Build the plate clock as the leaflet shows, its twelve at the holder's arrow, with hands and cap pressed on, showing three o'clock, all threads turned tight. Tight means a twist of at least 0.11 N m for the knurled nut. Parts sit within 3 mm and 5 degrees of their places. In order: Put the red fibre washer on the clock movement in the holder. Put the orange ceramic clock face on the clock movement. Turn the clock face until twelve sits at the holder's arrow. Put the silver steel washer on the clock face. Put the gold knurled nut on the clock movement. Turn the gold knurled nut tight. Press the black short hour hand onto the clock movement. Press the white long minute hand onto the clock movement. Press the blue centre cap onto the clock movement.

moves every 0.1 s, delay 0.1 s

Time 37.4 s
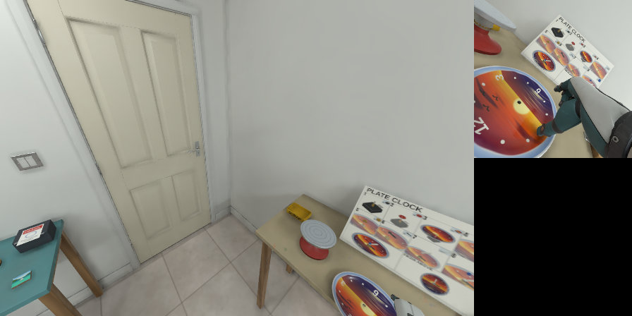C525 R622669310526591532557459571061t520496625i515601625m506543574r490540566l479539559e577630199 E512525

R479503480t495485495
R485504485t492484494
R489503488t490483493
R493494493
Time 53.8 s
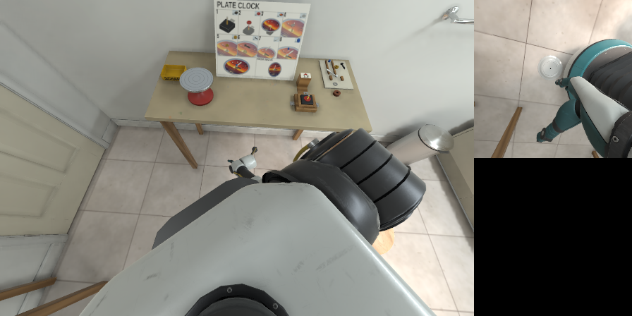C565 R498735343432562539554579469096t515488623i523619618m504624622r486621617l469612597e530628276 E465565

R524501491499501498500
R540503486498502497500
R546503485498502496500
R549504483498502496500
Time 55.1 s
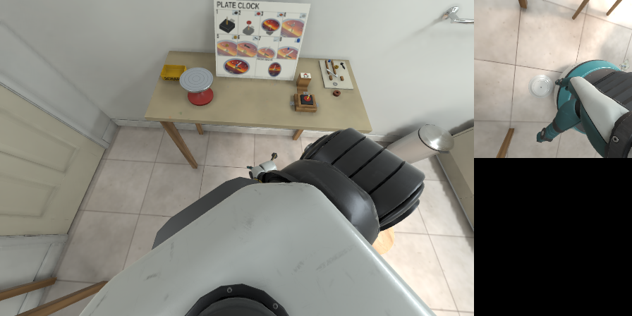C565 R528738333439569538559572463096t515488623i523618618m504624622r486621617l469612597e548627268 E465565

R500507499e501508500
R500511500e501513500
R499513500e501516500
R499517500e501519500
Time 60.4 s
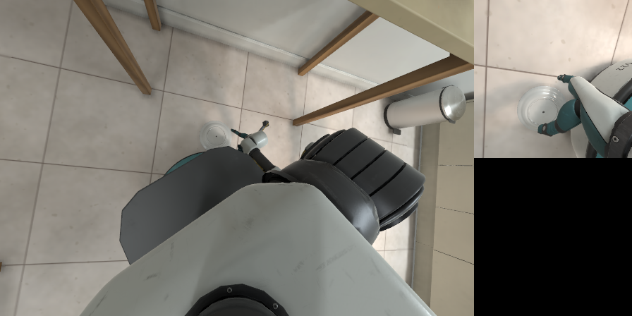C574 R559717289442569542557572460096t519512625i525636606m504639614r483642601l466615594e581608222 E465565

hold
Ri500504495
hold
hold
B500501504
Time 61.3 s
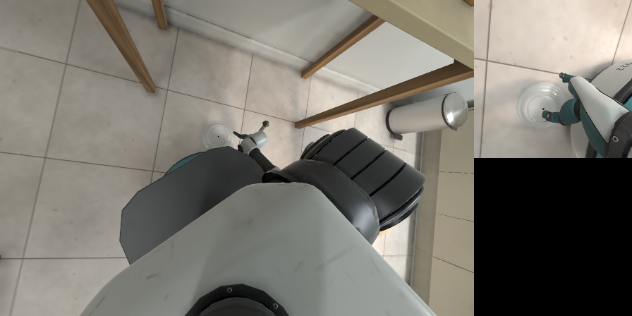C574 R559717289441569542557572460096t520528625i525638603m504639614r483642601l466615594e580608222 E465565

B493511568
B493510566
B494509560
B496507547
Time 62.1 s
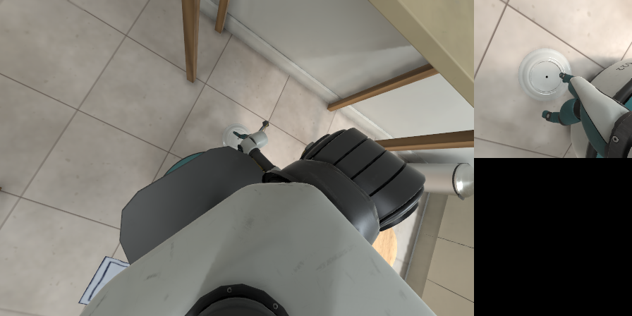C574 R559717289442569542557572460096t520528625i525638603m504639614r483642601l466616594e581608222 E465565

hold
hold
R499505509498502497500
R497512519495503494500
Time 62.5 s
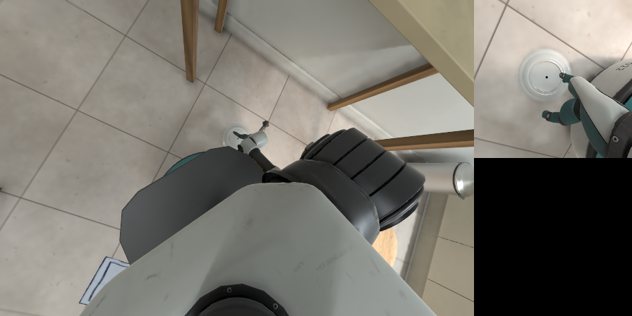C574 R559718289443571542557571459096t520528625i525638603m504639614r483642601l466616594e580609223 E465565

R495516528494504492500
R496517527493504491500i501503497l500502498
R497518526494504492500
R497519523495504493500
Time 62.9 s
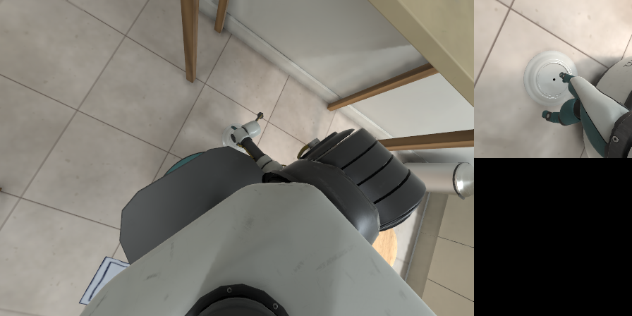C574 R558726300453580538562560450096t520528625i526640601m504639614r483642601l466616594e570616236 E465565

R498518514497503495500i500500499
R499515507498501497500
R500509501
hold
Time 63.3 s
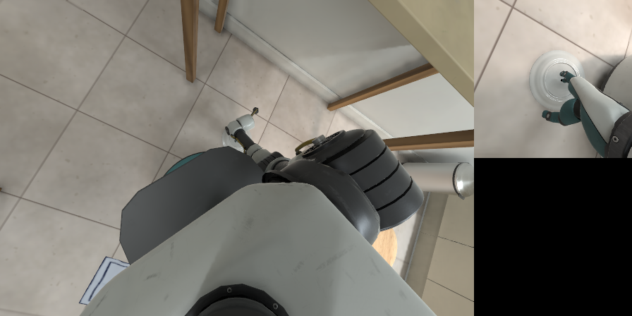C574 R558733304457583536563556446096t520528625i526640600m504639614r483642601l466616593e563619246 E465565

hold
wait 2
R500500499
R500502499
R500504500
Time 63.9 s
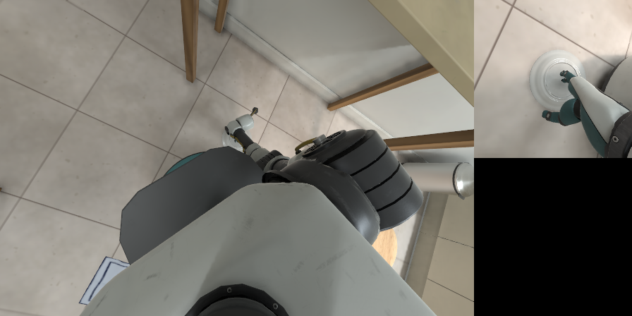C574 R558733304457583536563556446096t520528625i526640600m504639614r483642601l466617593e562619246 E465565

R500504500
R500503500
R500502500
R500502500
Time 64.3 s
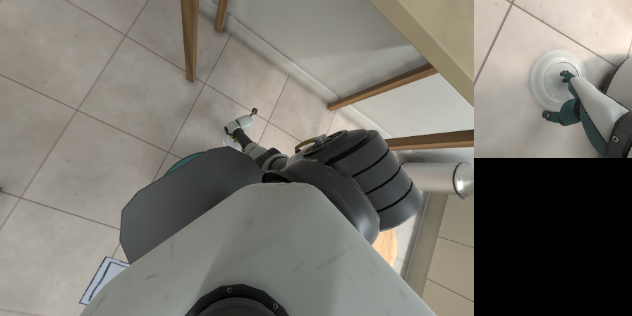C574 R557735304457583536563556446096t520528625i526640600m504639614r483642601l466617593e560619248 E465565

R500502500m501501499
R500498500m501502498
Rm502503497
Rm502504497
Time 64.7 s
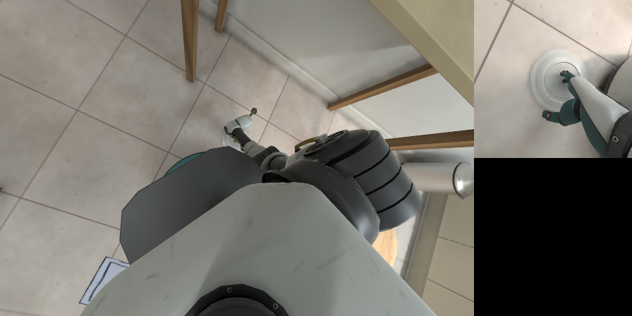C574 R557736304458583536563555446096t520528625i526640600m504639614r483642601l466617593e560619249 E465565

Rm502504497
Rm502504497
Rm502504498
hold
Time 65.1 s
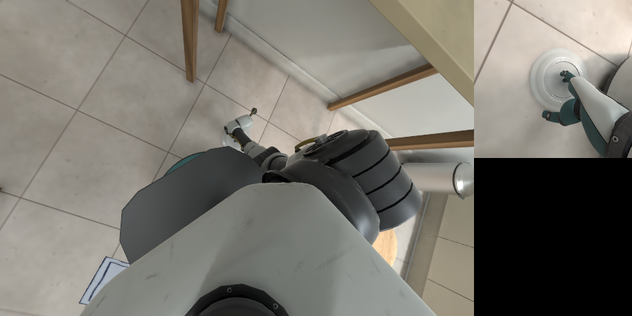C574 R557736304458583536563556446096t520528625i526640600m505641613r483642601l466617593e560619249 E465565

Rm500502500
Rm499500501
R500500499m498498501
R500501499m498497500
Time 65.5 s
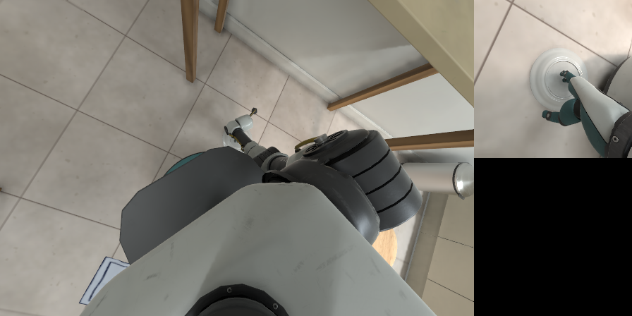C574 R558736304458583536564555446096t520528625i526640600m504640614r483642601l466617593e560619249 E465565

Rm498500497
Rm498500497
hold
Rm498501500
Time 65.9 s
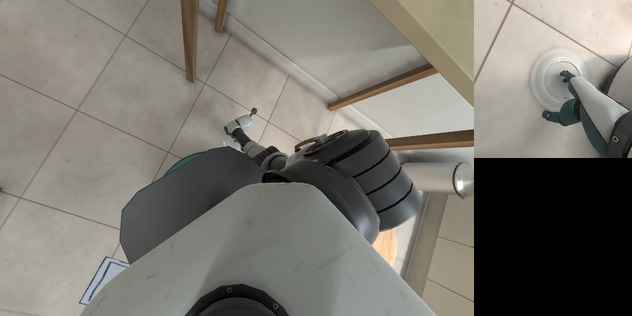C574 R558736304458583536564555446096t520528625i526640600m504639612r483642601l466617593e560619249 E465565

Rm499500503
Rm499494508
Rm499492509
Rm499493507
Rm499495504 B502503497
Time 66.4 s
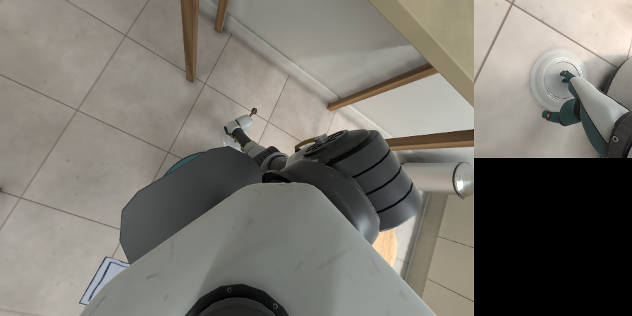C574 R558736304458584535564554446096t520528625i526640600m504638617r483642601l466617593e560619249 E465565

Rm499500498 B506506494
Rm498509491 B510510489
Rm496508490 B513514486
Rm494508490 B516518482
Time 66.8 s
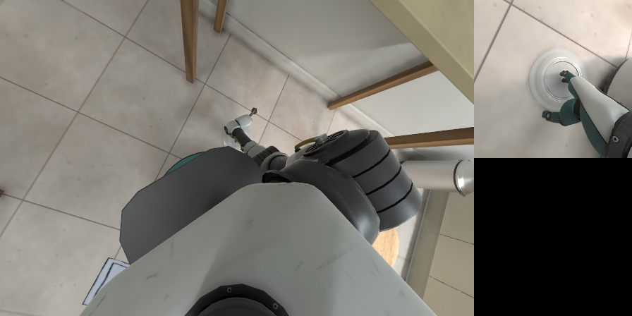C574 R558736304458584535564555446096t520528625i526640600m506642612r483642601l466617593e558619249 E465565

Rm492503493 B519522478
Rm491495502 B523525474
Rm493490508 B526528471
B529531467
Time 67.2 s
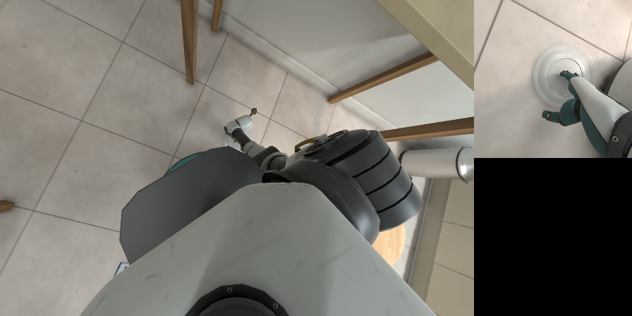C574 R558736304458583536564555447096t520528625i526640600m500646605r483642601l466617593e558619249 E465565

B532534464
B536537461
B539540458
B541542455
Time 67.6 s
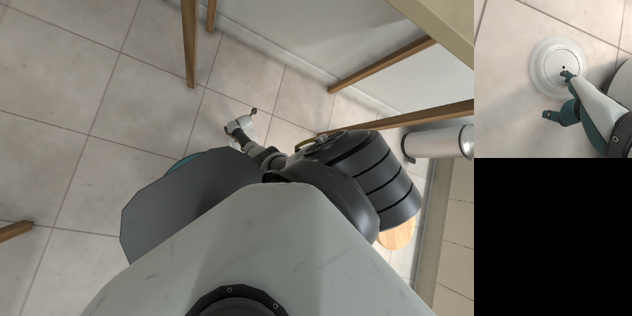C574 R558736304458584535564554446096t520528625i526640600m498642610r483642601l466617593e557619250 E465565

B542544453
B544546451
B548549448
B550551446
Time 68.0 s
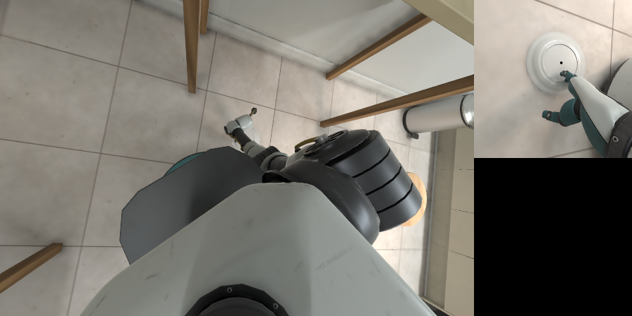C574 R558736304459584535565554446096t520528625i526640600m499642610r483642601l466617593e557619250 E465565

B551553444
R497500500 B551553443
B553554442
B555554441
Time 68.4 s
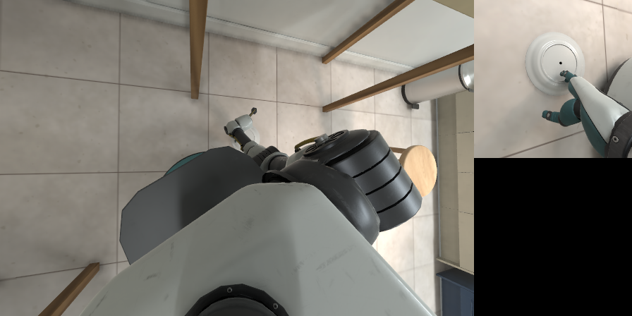C574 R558736304459584535565554447096t520528625i526640600m499642609r483642601l466617593e557619250 E465565

B556556440
B556556439
B555556440
B556556439
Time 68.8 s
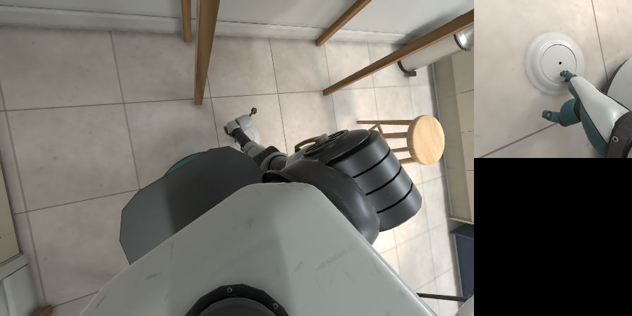C574 R558736304459584535565554447096t520528625i526640600m500643609r483642601l466617593e556619250 E465565

B554555441
B555556440
B554555441
B553553443
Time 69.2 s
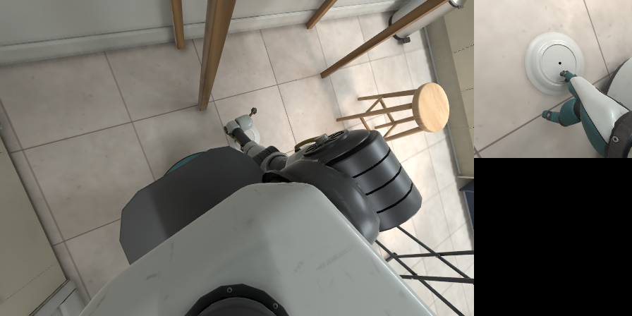C574 R558736304459584535565554447096t520528625i526640600m500642609r483642601l466617593e557619250 E465565

B552553443
B549551446
B548550447
B546547449
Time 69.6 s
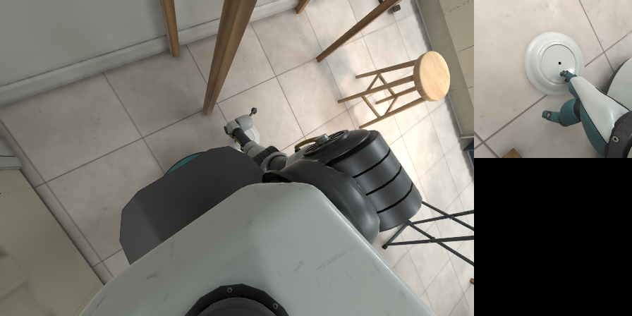C574 R558736304459584535565554446096t520528625i526640600m500642609r483642601l466617593e557619249 E465565

B544545451
B542543454
B539540457
B536538460
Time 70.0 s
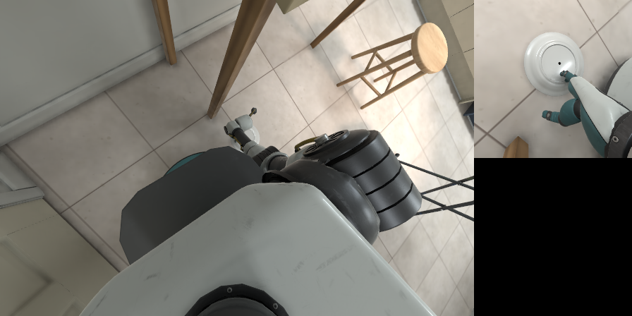C574 R558736304459584535565554446096t520528625i526640600m500642609r483642601l466617593e558619249 E465565

B534536462
B530532466
B528529469
B524526473
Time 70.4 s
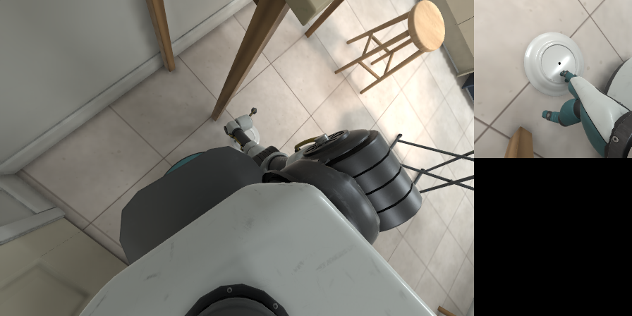C574 R558736304459584535565554446096t520528625i526640600m500642609r483642601l466617593e559619249 E465565

B521523477
B517519480
B514515484
B510512488
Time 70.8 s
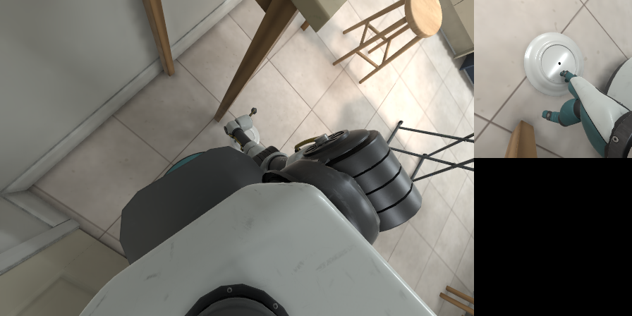C574 R559736304459584535565554446096t520528625i526640600m500642609r483642601l466617593e559619249 E465565

B507508492
B504504496
hold
hold
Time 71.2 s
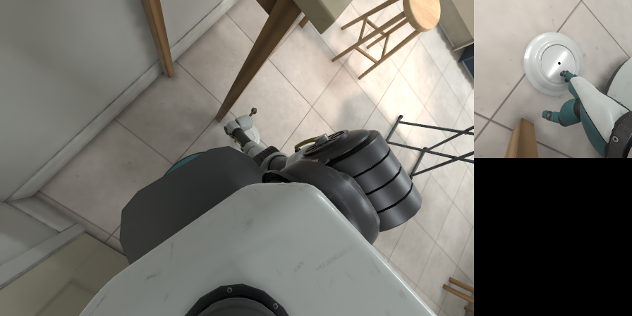C574 R558736304459584535565554446096t520528625i526640600m500643609r483642601l466617593e560619249 E465565

R500496500500500500500
R502487499
R506478497501500501500m497496503
R518479488503500503500m499498501
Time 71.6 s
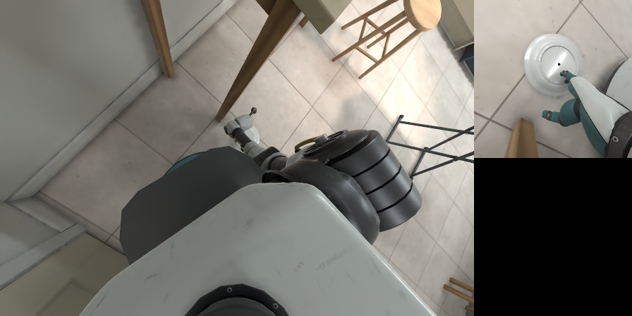C574 R559733303459585534565553446096t520528625i526640600m497638612r483642601l466617593e563618245 E465565

R530486480504499504500
R538493475504499505500
R538495476504499505500
R538495475504499505500
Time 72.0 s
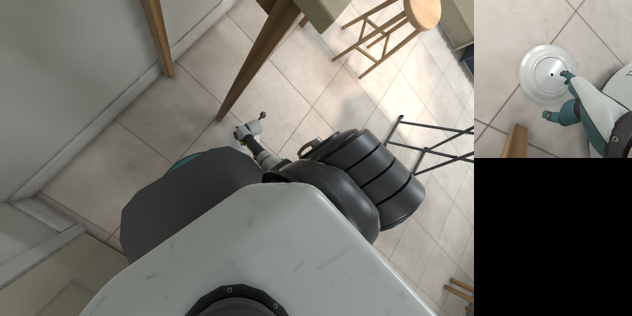C574 R570729296454581537563559449095t520528625i526640600m496636613r483642601l466617593e577614236 E465565

R539495474504499505500
R539495474504499505500
R538495475504499505500
R531496479503499504500
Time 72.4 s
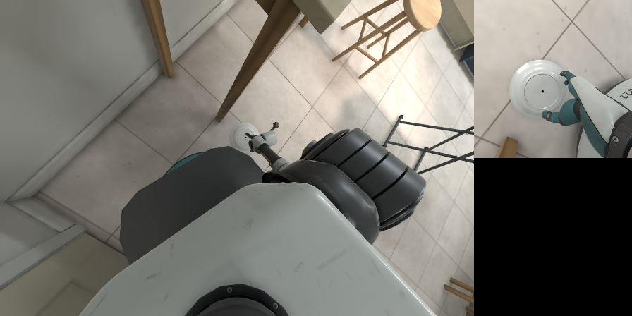C574 R585727286448575541559566454095t520528625i526640600m496637613r483642601l466617593e588607231 E465565

R523496484502500503500
R513497491
hold
hold
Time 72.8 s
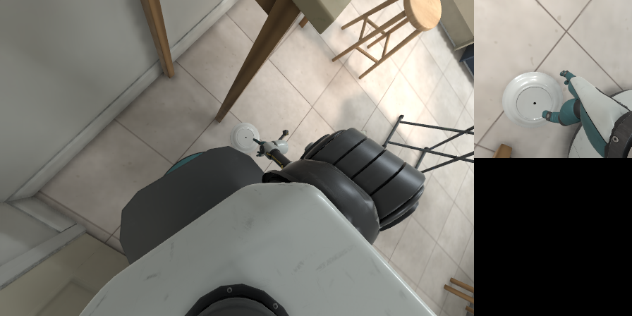C574 R593726281445572543557569455095t520528625i526640600m496637613r483642601l466617593e591604230 E465565

hold
B501496500
B505485500
B508473500
B509470500
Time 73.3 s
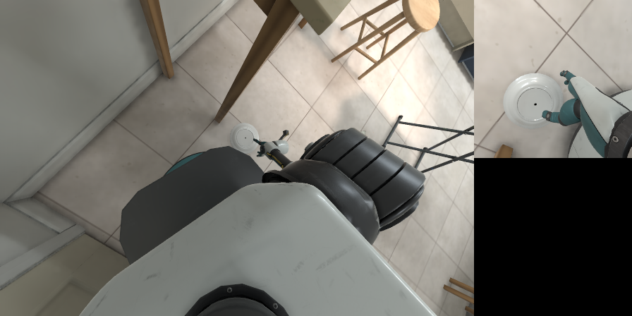C574 R593726282446572543557569456095t520528625i526640600m496637613r483642601l466617593e593605233 E465565

B506478500
hold
hold
R499497499501500500500
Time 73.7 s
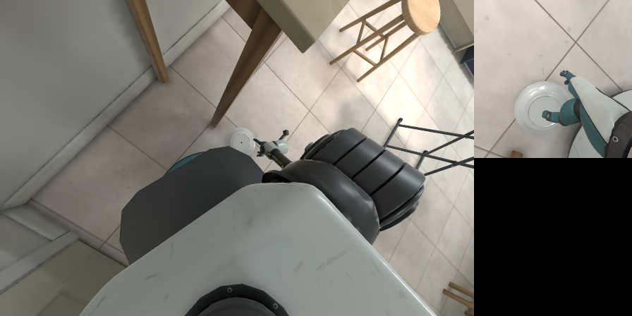C574 R592726280445572543557569455095t520528625i526640600m496637613r483642601l466617593e591604229 E465565

hold
hold
hold
hold
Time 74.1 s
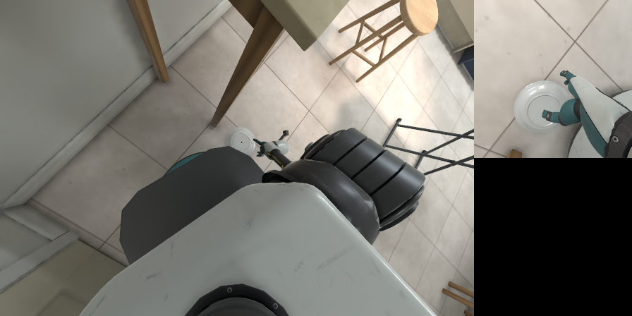C574 R593727281445572543557570456095t520528625i526640600m496637613r483642601l466617593e591605231 E465565

hold
R499500500
R499503501
R499505502
R499504502
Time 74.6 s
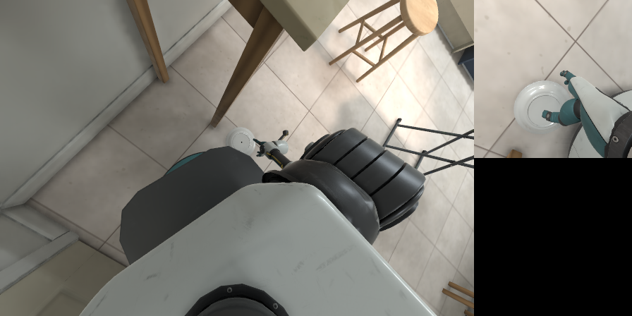C574 R592728281445572543557570456095t520528625i526640600m496637613r483642601l466617593e590606232 E465565

R499504501
R499504502
R499505501
R500505500
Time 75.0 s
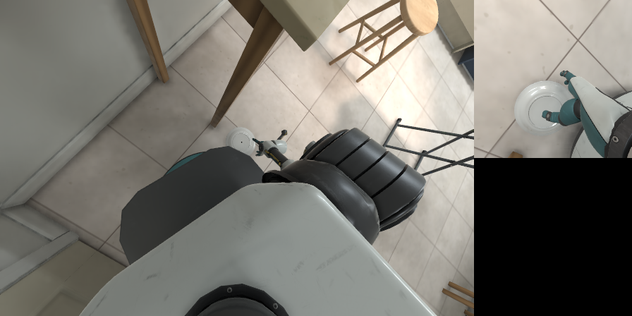C574 R592730282445572543557570456095t520528625i526640600m496637613r483642601l466617593e588608234 E465565

R500505500
R500504500
R500504499
R500504500
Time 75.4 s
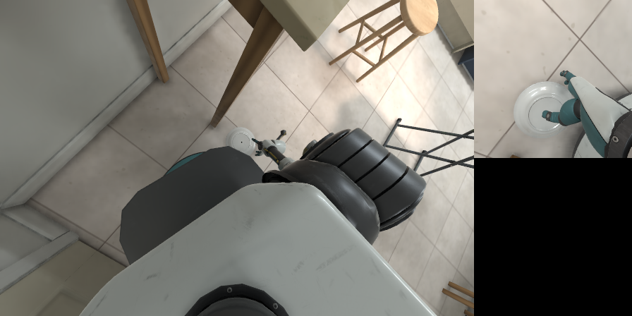C574 R592733282445572543556570456095t520528625i526640600m496637613r483642601l466617593e586609237 E465565

R500505500
R499505500
R500504499
R500504500
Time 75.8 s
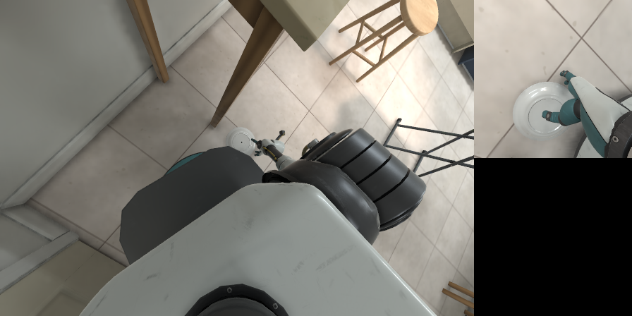C574 R592735282445572543556570456095t520528625i526640600m496637613r483642601l466617593e583611240 E465565

R500504500
R500504500
R500504500
R499498500
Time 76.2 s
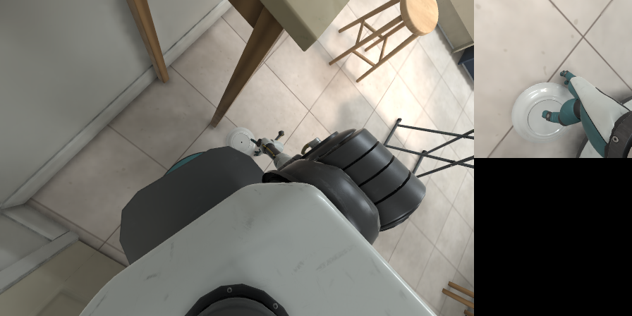C574 R593737282446572543557569455094t520528625i526640600m496635614r483642601l466617593e581612244 E465565

hold
hold
hold
R499497500m500501500
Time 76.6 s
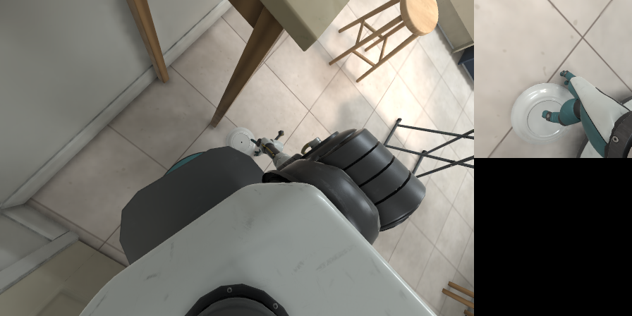C574 R592737282446572542557569455095t520528625i526640600m496636614r483642601l466617593e581612243 E465565

hold
hold
R494498502
R488498504
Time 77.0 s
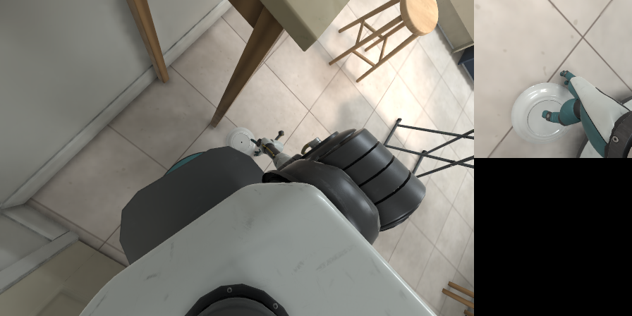C574 R592737282446572543557569455095t520528625i526640600m496637613r483642601l466617593e581612242 E465565

R482498506
R481498507
R481498507
R480498508
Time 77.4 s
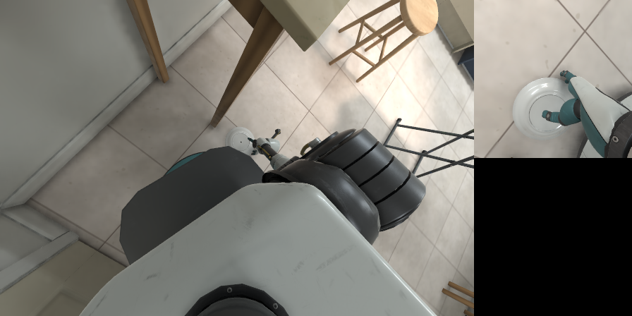C574 R586737284446573542557569455096t520528625i526640600m497640611r483642601l466617593e579613240 E465565

R480498507
R480497507
R481498507
R481498507
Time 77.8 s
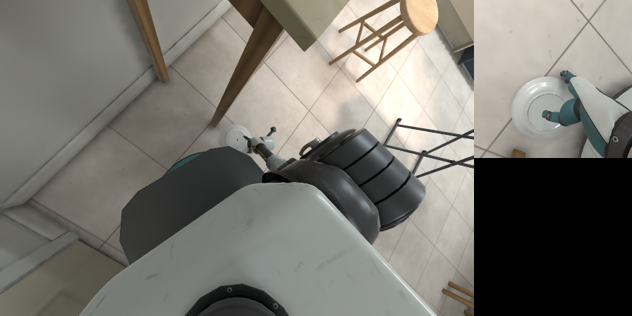C574 R579737287446573542557569455096t520528625i526640600m496640611r483642601l466617593e576614239 E465565

R481498507
R481498507
R483498507
R483499506
